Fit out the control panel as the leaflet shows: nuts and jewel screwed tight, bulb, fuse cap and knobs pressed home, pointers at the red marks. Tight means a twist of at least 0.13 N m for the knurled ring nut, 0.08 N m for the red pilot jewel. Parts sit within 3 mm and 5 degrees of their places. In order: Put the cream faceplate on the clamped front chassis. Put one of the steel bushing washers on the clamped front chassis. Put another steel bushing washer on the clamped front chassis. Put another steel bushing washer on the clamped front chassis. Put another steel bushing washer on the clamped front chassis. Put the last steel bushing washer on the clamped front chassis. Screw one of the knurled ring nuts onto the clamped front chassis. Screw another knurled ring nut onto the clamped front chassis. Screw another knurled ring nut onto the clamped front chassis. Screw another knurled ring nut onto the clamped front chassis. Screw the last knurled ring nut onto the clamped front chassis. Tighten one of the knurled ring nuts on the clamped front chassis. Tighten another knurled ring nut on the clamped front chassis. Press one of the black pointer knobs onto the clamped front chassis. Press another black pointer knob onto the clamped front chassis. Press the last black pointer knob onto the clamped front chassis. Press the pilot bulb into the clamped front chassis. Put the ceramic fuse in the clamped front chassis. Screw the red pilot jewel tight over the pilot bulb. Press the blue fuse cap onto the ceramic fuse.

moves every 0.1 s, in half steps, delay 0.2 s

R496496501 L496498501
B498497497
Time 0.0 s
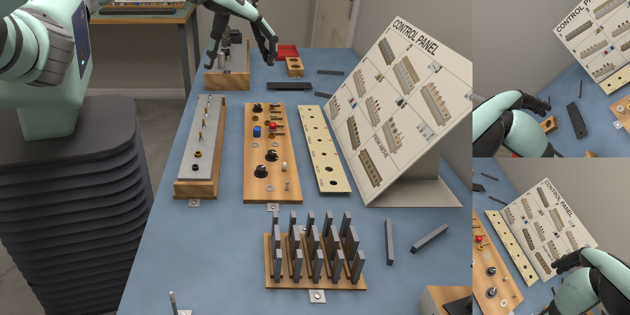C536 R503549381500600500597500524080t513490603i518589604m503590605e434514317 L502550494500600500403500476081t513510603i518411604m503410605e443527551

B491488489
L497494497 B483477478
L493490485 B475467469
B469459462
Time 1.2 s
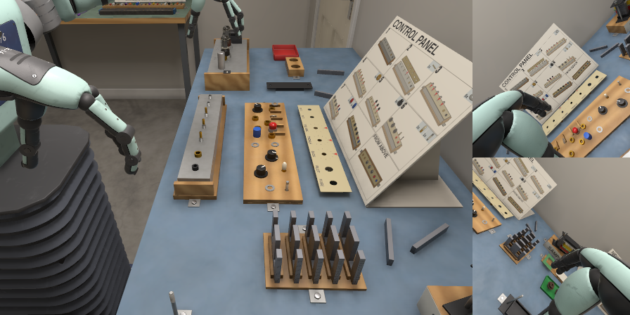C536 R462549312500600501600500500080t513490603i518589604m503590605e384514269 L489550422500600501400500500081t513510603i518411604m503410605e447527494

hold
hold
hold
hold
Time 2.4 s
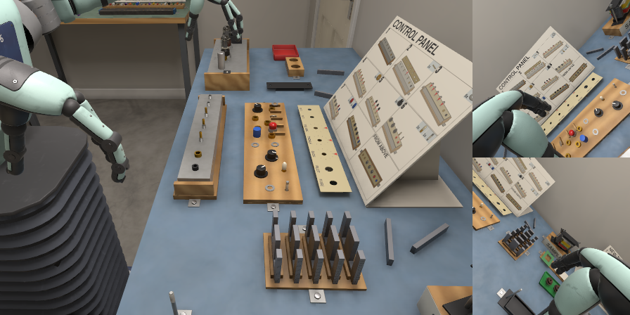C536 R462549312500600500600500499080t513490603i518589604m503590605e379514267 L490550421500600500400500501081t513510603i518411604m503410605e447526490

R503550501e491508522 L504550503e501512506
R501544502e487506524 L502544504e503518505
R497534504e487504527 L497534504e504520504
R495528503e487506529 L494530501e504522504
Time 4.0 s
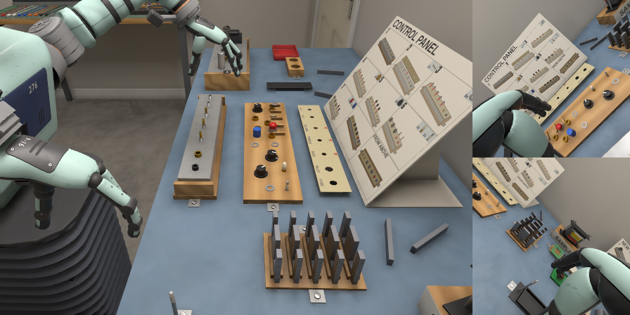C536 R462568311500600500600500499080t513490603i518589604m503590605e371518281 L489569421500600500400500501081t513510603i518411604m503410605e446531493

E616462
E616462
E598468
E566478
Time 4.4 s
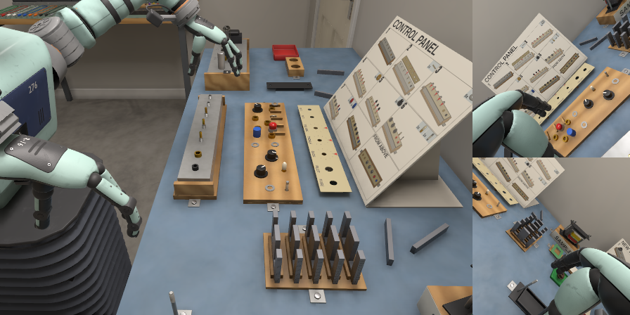C536 R462568311500600500600500499080t513490603i518589604m503590605e371518281 L489569421500600500400500501081t513510603i518411604m503410605e446531493

L498498502
hold
hold
hold
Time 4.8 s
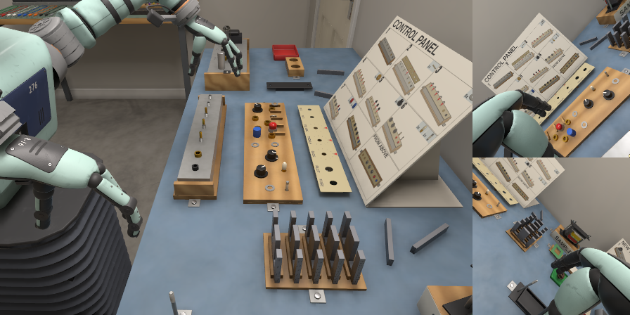C536 R462568312500600500600500499080t513490603i518589604m503590605e371518281 L489569421500600500400500501081t513510603i518411604m503410605e446531493

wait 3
L502496499
L519494493498502499500
L544490483495504496500
L570486474493506494500
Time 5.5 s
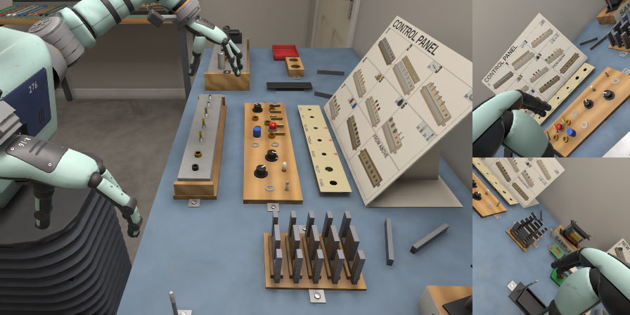C536 R462568312500600500600500499080t513490603i518589604m503590605e371518281 L490569420500600500400500501081t513510603i518411604m503410605e446531493

L593486472491506493500
L612494474490506493500e544550454
L624508481492504491500e549562445
L628528495494502492500e543566446
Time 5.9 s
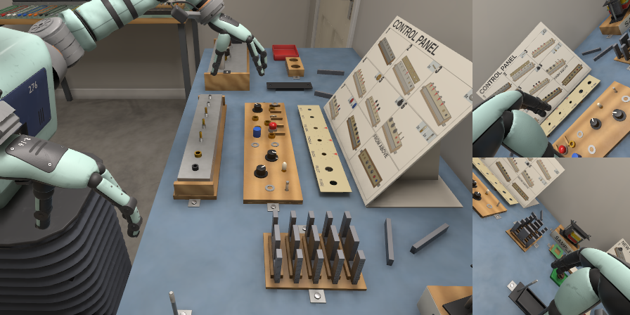C536 R462568312500600500600500499080t513490603i518589604m503590605e371518281 L505566415502600496400502505081t513510603i518411604m503410605e452535487

L624550508498500493500e537572444
L614572522501496496500e531576442
L595590531504496499500e524574446
L573600537508496500500e516570452
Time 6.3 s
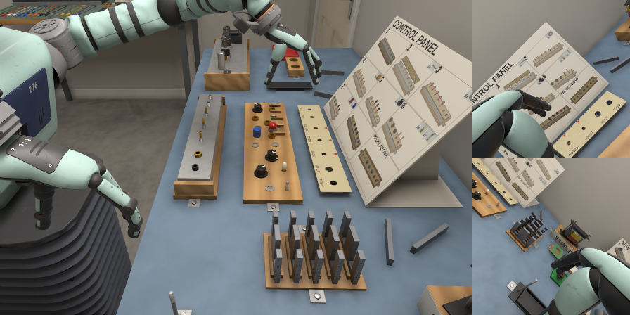C536 R462568311500600500600500499080t513490603i518589604m503590605e371518281 L534573413504600492400505507081t513510603i518411604m503410605e462549474

L550594537510496503500e509560461
L529578531510496503500e505544468
L513554520506498502500e502530480
L503522511e503514488
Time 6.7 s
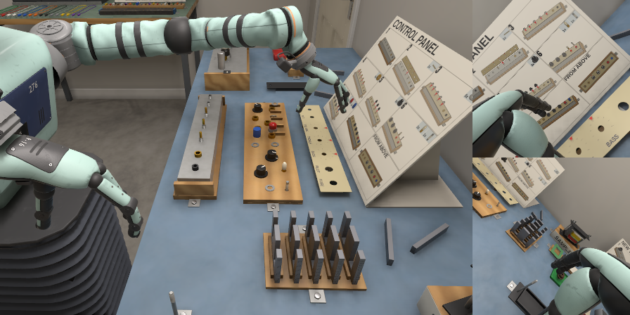C536 R462568311500600500600500499080t513490603i518589604m503590605e370518281 L551594420501600497400501504081t513510603i518411604m503410605e465563464

hold
L497498503
hold
hold
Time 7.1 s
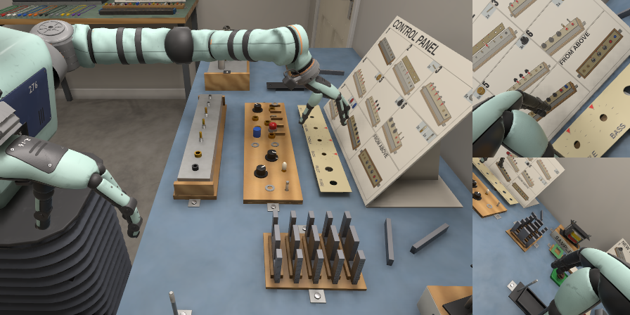C536 R462568311500600500600500499080t513490603i518589604m503590605e370518281 L553601423500600500400500503081t513510603i518411604m503410605e466567462

hold
hold
L493494502
hold
hold
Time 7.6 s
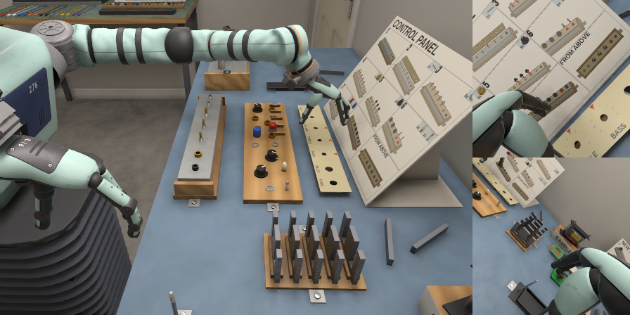C536 R462568311499600500600501499080t513490603i518589604m503590605e370518281 L553601423500600500400500503081t513510603i518411604m503410605e466567462

hold
Lt500496501i500504501m500504500
L498500501t500490501i500510501m500510500
L496506501t500489501i500512501m500512500
L495510503t500488500i500511500m500512500
L497512503t500496500i500502500m500501500
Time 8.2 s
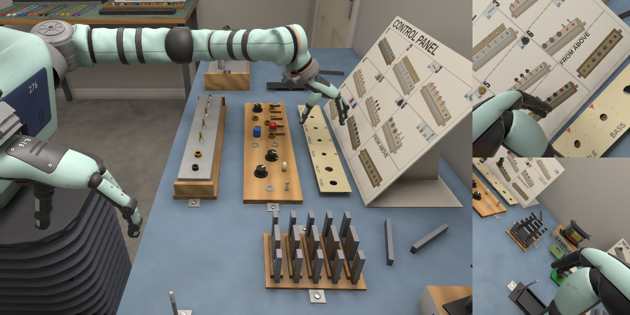C536 R462568311499600500600501499080t513490603i518589604m503590605e370518281 L553601423500600500400500503078t513506604i518416605m503415605e466567463

L498512501t500485500i500508500m500504500
L498516501502500501500t500498500i500499500m500501500
L495518503t500489500i500507500m500505500
L495520503t500504500i500499500m500502500
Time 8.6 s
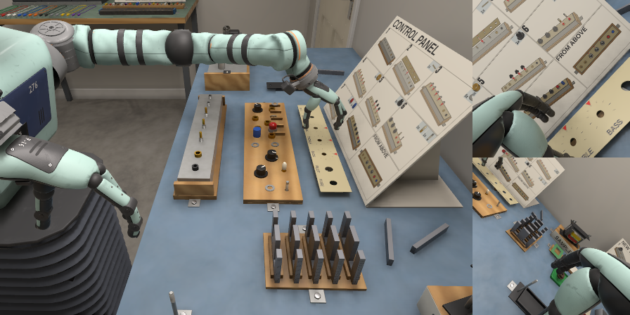C536 R462568311499600500600501499080t513490603i518589604m503590605e370518281 L552605423500600500400500503058t513495605i518425606m503423605e465569463

L497522503
L498520501
L498514501
L497508503
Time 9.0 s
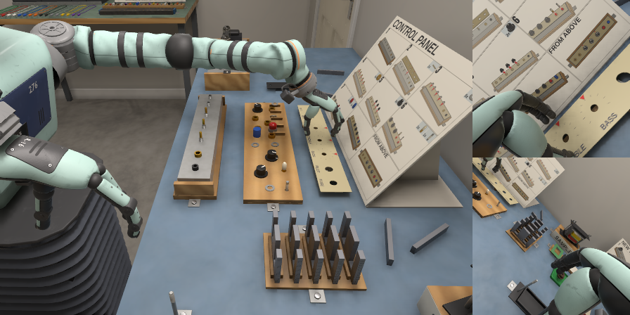C536 R462568311499600500600501499080t513490603i518589604m503590605e370518281 L552610423500600501400500503052t513492605i518428606m504427605e465572463

L495504503
hold
L498498501
L498498501499498502500
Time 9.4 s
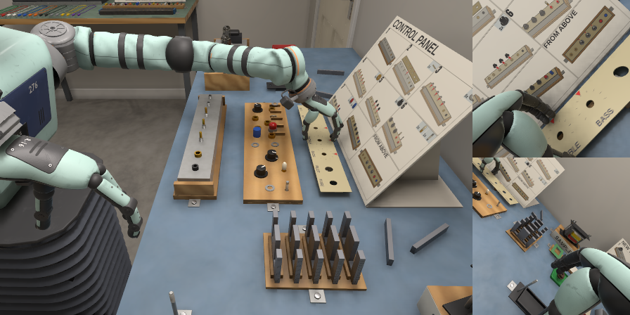C536 R462568311499600500600501499080t513490603i518589604m503590605e370518281 L552613423500600501400500503055t513494605i518427606m504427605e465573463

hold
hold
Lt500499500i500501500m500503500
Lt500497500i500503500m500505500
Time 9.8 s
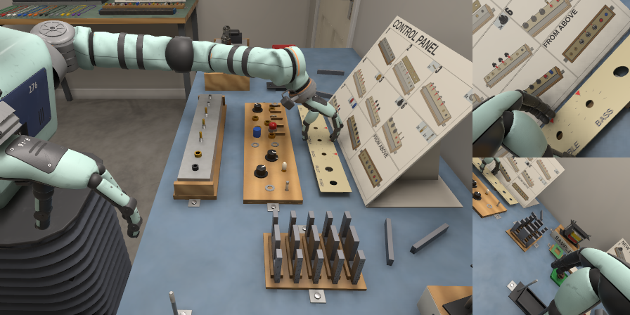C536 R462568311500600500600500499080t513490603i518589604m503590605e370518281 L552613423499600500400499503055t513494605i518427606m504427605e465573462

hold
Lt500497500i500499500m500505500
Lt500497500m500505500
Lt500497500m500505500
Lt500496500i500499500m500505500
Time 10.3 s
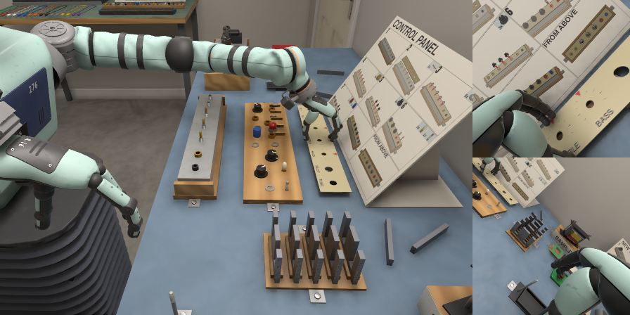C536 R462568311499600500600501499080t513490603i518589604m503590605e370518281 L552613423499600501400499503049t513492605i518428606m504431605e465573462

Li500499500m500505500
Lt500496500m500505500
Lt500496499m500505500
Lt500496499i500499499m500505500
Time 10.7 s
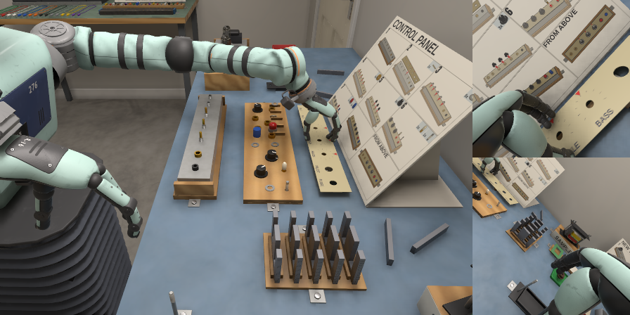C536 R462568311499600500600501499080t513490603i518589604m503590605e370518281 L552613423499600501400499503044t513488605i518427606m504436605e465573462

Lt500501500i500499500m500505500
Li500499500m500505500
Lm500504500
Lm500504500
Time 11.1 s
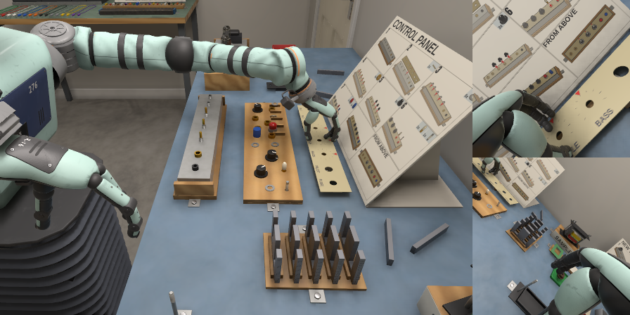C536 R462568311500600500600501499080t513490603i518589604m503590605e370518281 L552613423499600501400499503038t513484604i518426605m504442605e465573462

Lm500504500
Lm500504500
Lm500505500
Lm500505500
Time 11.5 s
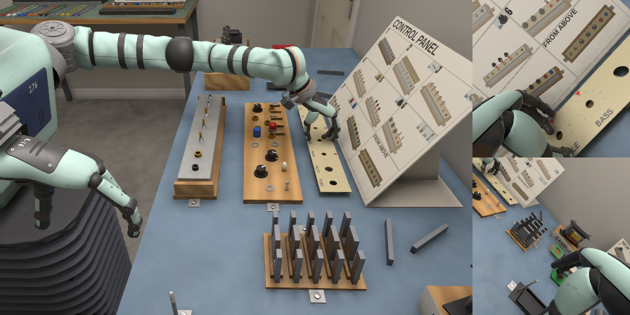C536 R462568311499600500600501499080t513490603i518589604m503590605e370518281 L552613423499600500400499503037t513486605i518425605m504447605e465573462

Lm500505500
Lm500505500
Lm500505500
Lt500495499i500502500m500500499
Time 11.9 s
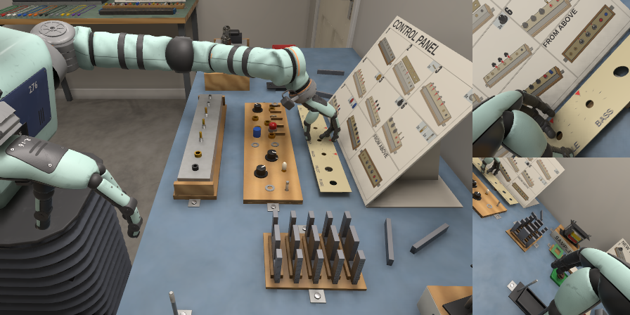C536 R462568311499600500600501499080t513490603i518589604m503590605e370518281 L552613423499600500400499503035t513487605i518425605m504453605e465573462

Lt501487498i500507500m500501499
Lt501483497i500511500m500502498
Lt501485497i500510500m500504499
Lt500489497i500508499m500505498
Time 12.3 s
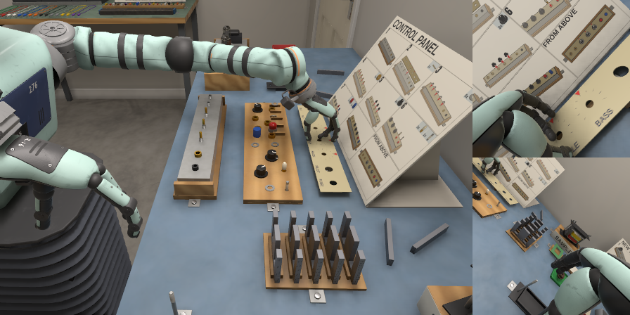C536 R462568311500600500600501499080t513490603i518589604m503590605e370518281 L552613423499600501400499503028t513482604i518428606m504456604e465573462

Lt500493498i500506499
Lt500491498i500509498m500505499
hold
Lt500495499m501506500
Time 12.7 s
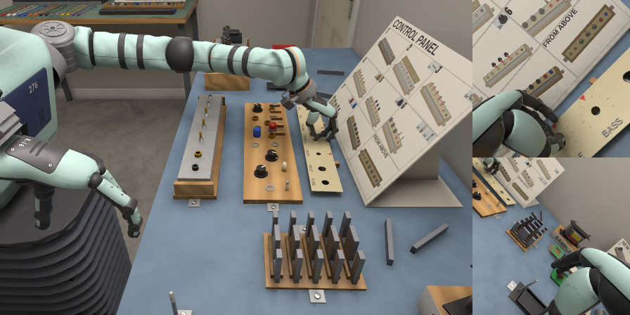C536 R462568311499600500600501499080t513490603i518589604m503590605e370518281 L552613423499600500400499503005t514467601i518438605m504461603e465573462

Lt500496499i500503500m500501500
Lt500495499i500503500m500501499
Lt498507504i500499502m499494502
Lt498507505i500500502
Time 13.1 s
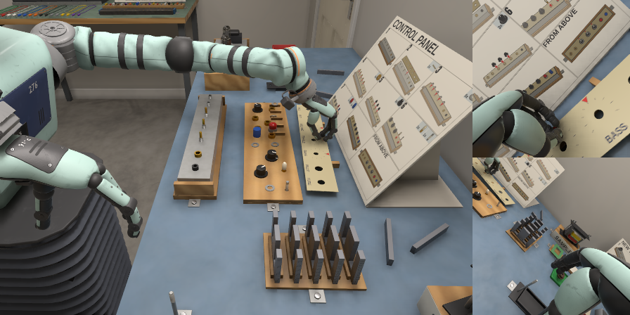C536 R462568311500600500600500499080t513490603i518589604m503590605e370518281 L552613423499600501400499503000t515462600i518445604m504464604e465573462

Lt498505504i500501501
Lt499499501i500504500
Lt500496500i500505500
L498494501t500497500i500505500
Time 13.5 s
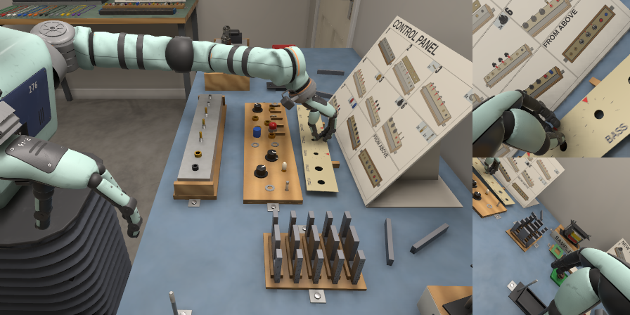C536 R462568311500600500600500499080t513490603i518589604m503590605e370518281 L552613423499600500400499503002t513467604i518446605m503459605e465573462

L497482503i500505500
L493464502i500505500
L477442502i500505500
L458428502i500505500
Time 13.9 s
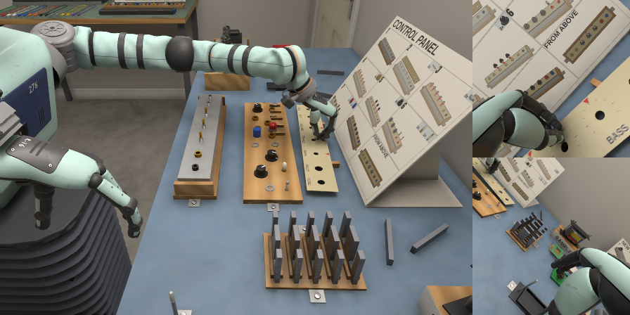C536 R462568311499600500600501499080t513490603i518589604m503590605e370518281 L552611423499600501400499503000t513464605i518452605m503458606e465572462

L436428505t500492497i500504498m500503498
L419440506t501489496i499506497m500504498e486476565
L403462506t501486495i499507496m500504498
L391482504t501489496i499507497
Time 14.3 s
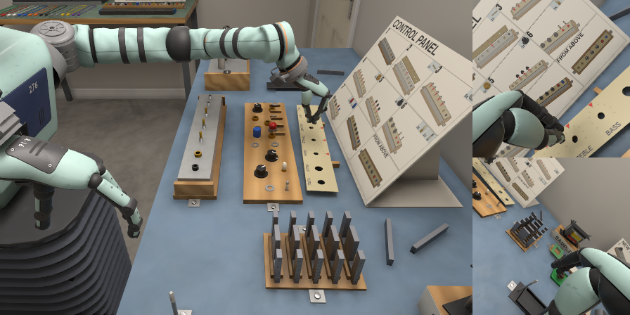C536 R462568311499600500600501499080t513490603i518589604m503590605e370518281 L544598424500600500400500502000t513464605i518456606m503458606e464568471

L380492503t501497499i500502499m500501499
L376496504t500498499i500501500m501501500
L376498506t500498499
L378498505i500502499
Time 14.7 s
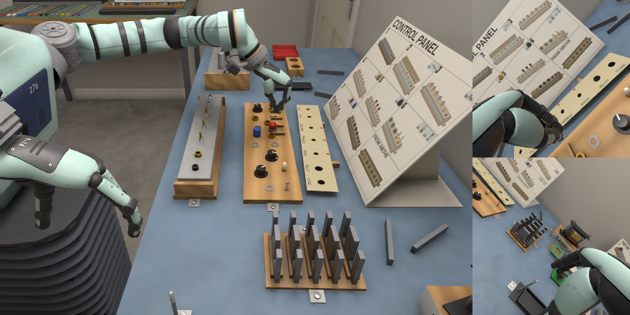C536 R462568312499600500600501499080t513490603i518589604m503590605e370518281 L521593424501600500400501503000t512462604i518455605m503459605e458565487

L389498504
L399498503m500501499
L416498503
L435498502
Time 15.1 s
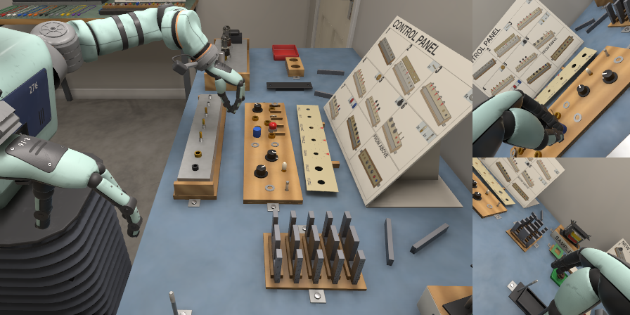C536 R462568312499600500600501499080t513490603i518589604m503590605e371518281 L495593425501600500400501503000t513463604i518455605m504458606e452560498

L460502503
L479506502499500502500
Li500503499
L496500501
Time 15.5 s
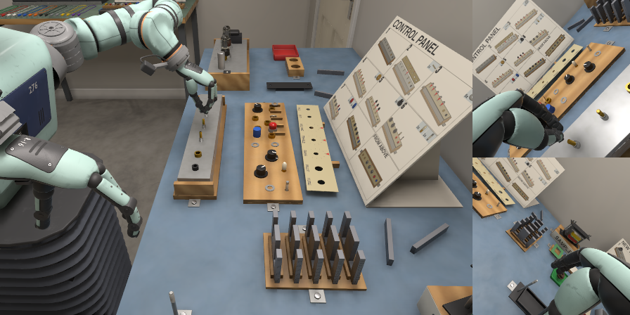C536 R462568312499600500600501499080t513490603i518589604m503590605e371518281 L481594426500600500400500503000t513463604i518454605m504458605e449555501

hold
hold
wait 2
L500498500
Lt500496499
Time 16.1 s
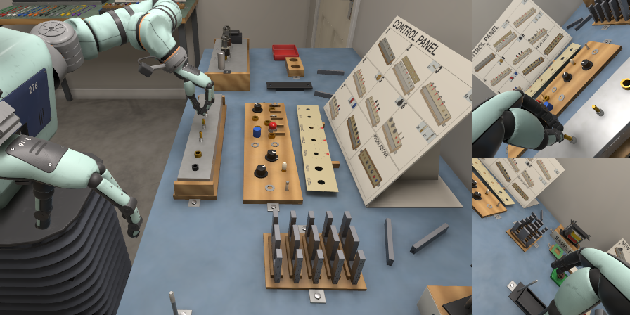C536 R462568312500600500600500499080t513490603i518589604m503590605e371518281 L480595426499600500400499503000t513463604i518455605m504458605e449555501

L500498500i499503499
hold
hold
hold
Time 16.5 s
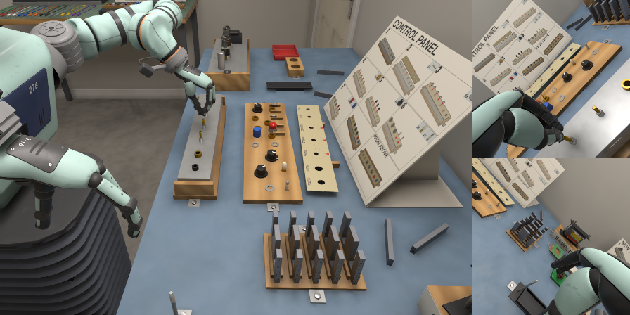C536 R462568312499600500600501499080t513490603i518589604m503590605e371518281 L480595425499600500400499503000t513462604i518455605m504458605e449556501

L512498501t500501500i500499501m500497501
L531500501500502500500t499520503i500482503m499479504
L556504499t499539501i501470502m499465503
L579508500t500543498i500465499m500459498
L598510501501502498500t501532496i500472496
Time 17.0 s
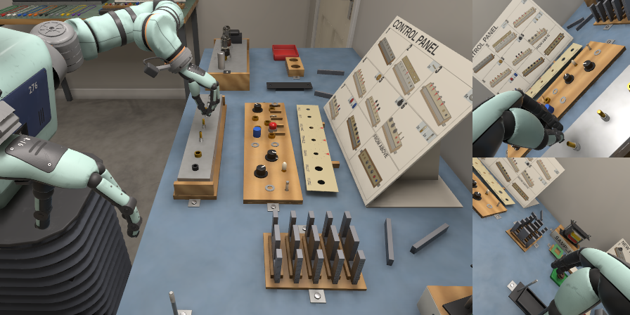C536 R462568312500600500600500499080t513490603i518589604m503590605e371518281 L484595425499600500400499503002t512466605i518450607m504453607e449557500

L612510501501504498500i499484496m501484496
L623512500499504498500
L627512501
L625512500499502496500m500499500
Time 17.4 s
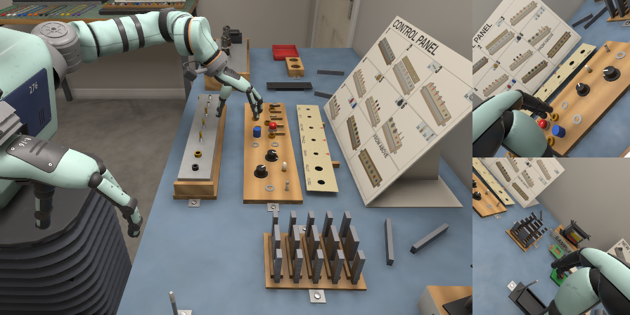C536 R462568312500600500600500499080t513490603i518589604m503590605e371518281 L505597425498600501400498505081t513508604i518414605m504413605e454564495

L618510500499504496500
L604508501
L587508500
L563504499499502496500
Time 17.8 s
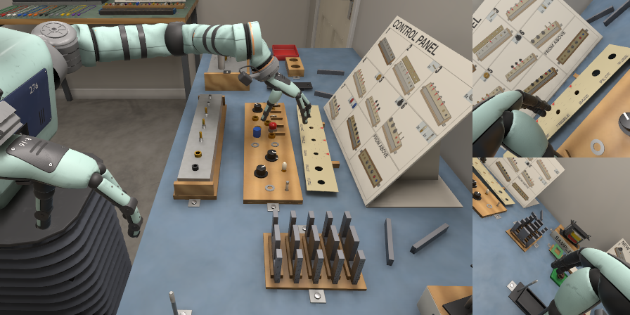C536 R462568312500600500600500499080t513490603i518589604m503590605e370518281 L533601425498600500400498507081t513511603i518411604m504410605e461569481

L539500501
L518498501
L504496501501500496500
hold
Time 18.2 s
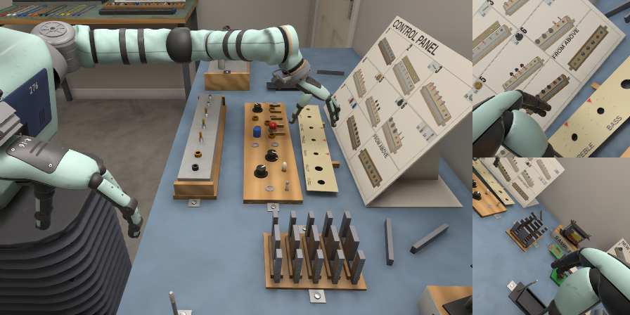C536 R462568311500600500600500499080t513490603i518589604m503590605e370518281 L548603425498600500400498509081t513511603i518411604m504410605e465569469

hold
hold
hold
hold
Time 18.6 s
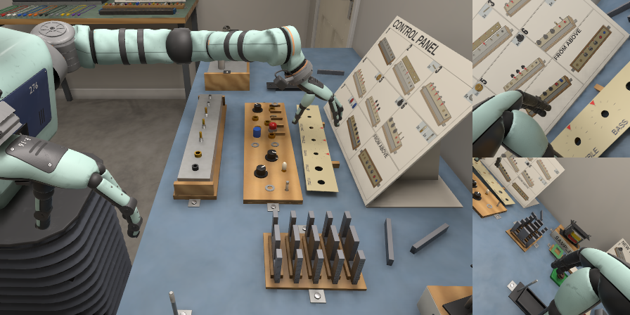C536 R462568311499600500600501499080t513490603i518589604m503590605e370518281 L549603425499600500400499509081t513511603i518411604m504410605e465569468

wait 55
L498502501t500492501i500507501m500505500
L498510501m500506500
L496518501t500494501m500506500
L496524501499500498500t500497500i500502500m500501500
L498530499t499500500m500503500
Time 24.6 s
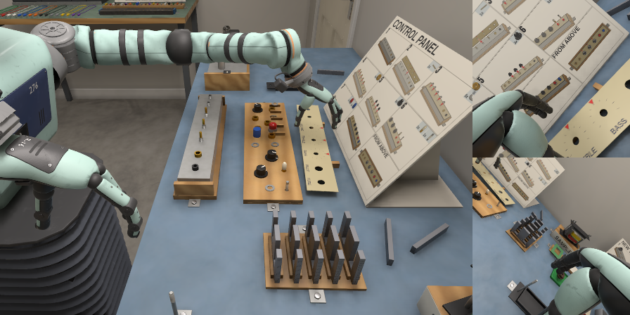C536 R462568311500600500600500499080t513490603i518589604m503590605e370518281 L549605425499600500400499509075t513504604i518418605m504415605e465570468

L498532501
L498526501t500501500
L498516501
L498506501
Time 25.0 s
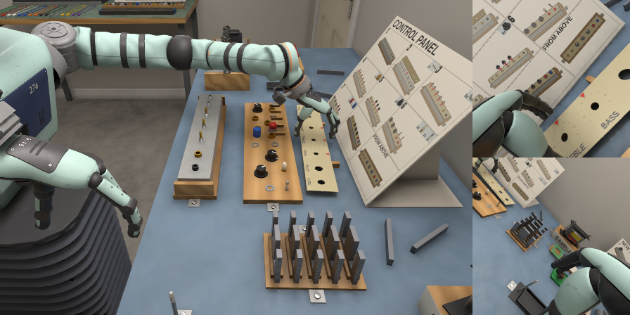C536 R462568311499600500600501499080t513490603i518589604m503590605e370518281 L549612424500600500400500509072t512503604i517419605m504418605e464574469

hold
hold
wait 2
L498492501t500497500i500504500m500503500
L498490501t500494500i500506500m500505500
